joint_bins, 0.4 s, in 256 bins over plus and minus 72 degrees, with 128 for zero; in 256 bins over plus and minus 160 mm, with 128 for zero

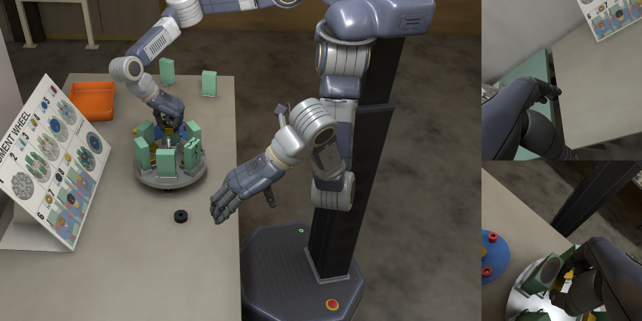R joints 10 75 -94 56 102 -103 -128, 446 -74 133, 6 -8 -100, -100 5 -6, 10, tips 15 28 124, 15 63 125, 7 44 67, -10 40 59, -21 40 54. L joints 75 32 -21 120 46 -116 -22, 341 420 274, 0 0 -100, -100 0 0, 96, tips 15 12 123, 21 -106 124, 4 -106 125, -13 -107 122, -28 -104 102. Torso joints 662. Base. Camera 527 1099 987, -19 -74 -64, -98 22 4

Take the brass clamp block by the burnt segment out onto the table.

142 136 134 141 136 123 143 0 129 134 126 129 122 126 128 128 126 128 129 127 127 129 126 128 128 128 128 128 128 128 255 128 128 128 128 128 128 128 128 128 128 128 128 128 128 128 128 128 128 128
